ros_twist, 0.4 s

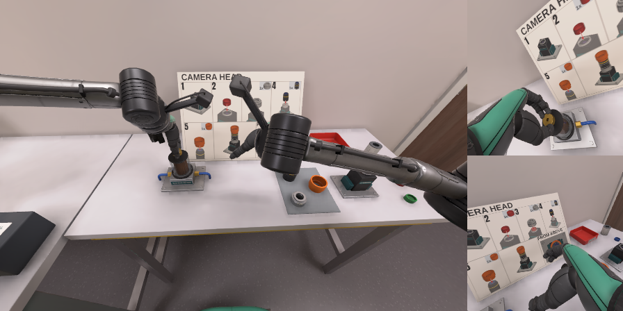R 482 -48 157, 44 46 -77, 71 -70 -1, 84, tips 15 -3 125, 24 96 125, 6 96 125, -10 40 66, -22 39 60. L 502 148 129, 0 -2 -100, -95 -33 1, 17, tips 15 -31 124, 24 -63 125, 6 -62 125, -10 -42 56, -22 -42 51. Base. Head -2 34. Camera 152 -2 429, 73 -2 -68, -3 -100 0

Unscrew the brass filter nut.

right_twist: {linear: {x: 0.000, y: 0.000, z: 0.000}, angular: {x: 0.00, y: 0.00, z: 0.00}}
right_gripper: {position: 0.084}
right_thumb: {thumb_x: 0.000, thumb_y: 0.000, thumb_z: 0.000}
right_index: {index_x: 0.000, index_y: 0.000, index_z: 0.000}
right_middle: {middle_x: 0.000, middle_y: 0.000, middle_z: 0.000}
right_ring: {ring_x: 0.000, ring_y: 0.000, ring_z: 0.000}
right_little: {little_x: 0.000, little_y: 0.000, little_z: 0.000}
left_twist: {linear: {x: 0.000, y: 0.002, z: -0.001}, angular: {x: 0.00, y: 0.00, z: 2.10}}
left_gripper: {position: 0.001}
left_thumb: {thumb_x: 0.000, thumb_y: 0.000, thumb_z: 0.000}
left_index: {index_x: 0.000, index_y: 0.000, index_z: 0.000}
left_middle: {middle_x: 0.000, middle_y: 0.000, middle_z: 0.000}
left_ring: {ring_x: 0.000, ring_y: 0.000, ring_z: 0.000}
left_little: {little_x: 0.000, little_y: 0.000, little_z: 0.000}
cmd_vel: {linear: {x: 0.000, y: 0.000}, angular: {z: 0.000}}
head: {pan: 0.00, tilt: 0.00}
